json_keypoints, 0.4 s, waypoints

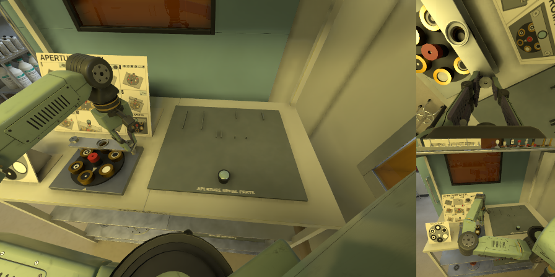R 686 18 882, 0 -1 -100, 45 -89 0, 23. Base. Camera 225 -38 1310, 59 -32 -74, -48 -88 0
{"arm": {"points": [686.9, 18.6, 1002.5, 676.7, 37.2, 882.4, 696.0, -1.4, 882.6]}, "base": [0.0, 0.0, 0.000]}

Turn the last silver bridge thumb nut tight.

{"arm": {"points": [686.9, 19.4, 1002.8, 675.1, 43.2, 882.8, 698.5, -4.8, 882.8]}, "base": [0.1, 0.2, 0.000]}
